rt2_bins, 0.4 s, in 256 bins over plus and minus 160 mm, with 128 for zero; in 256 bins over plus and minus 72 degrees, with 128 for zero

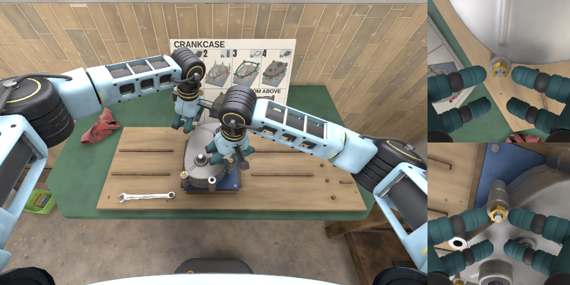R 423 -43 104, 8 2 -100, -30 95 0, 16, tips 19 -17 109, 19 16 109, -19 13 108, -19 -13 108. L 548 79 104, 3 7 -100, -92 38 0, 21, tips 19 18 109, 19 -18 109, -19 -16 109, -19 16 108. Base. Head 0 55. Camera 127 0 605, 57 0 -82, 0 -100 0

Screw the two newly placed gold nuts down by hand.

0 122 135 133 128 128 185 218 128 128 128 128 128 128 128 128 128 128 128 128 119 129 133 128 128 185 215 128 128 128 128 128 128 128 128 128 128 128 128 128 128 128 128 128
